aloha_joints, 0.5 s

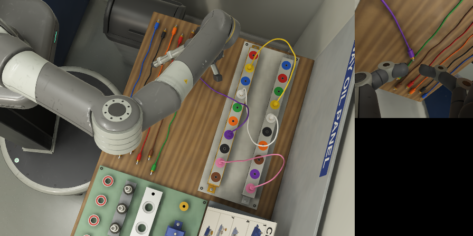R joints 33 78 68 99 135 -86 58, 550 127 58, -20 0 -98, -89 -43 18, 18, tips 0 -22 158, 30 125 157, 0 19 160, -30 124 157. Torso joints 871. Base. Camera 543 -364 1408, -2 23 -97, 99 10 0
[0.575, 1.354, 1.191, 1.736, 2.357, -1.504, 1.017, 0.12, 0.000, -0.022, 0.158, 0.030, 0.125, 0.157, 0.000, 0.019, 0.160, -0.030, 0.124, 0.157, 0.871, 0.000, 0.000, 0.000]

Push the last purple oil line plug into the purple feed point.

[0.572, 1.461, 1.139, 1.668, 2.248, -1.464, 0.964, 0.12, 0.000, -0.022, 0.158, 0.030, 0.125, 0.157, 0.000, 0.019, 0.160, -0.030, 0.124, 0.157, 0.871, 0.000, 0.000, 0.000]
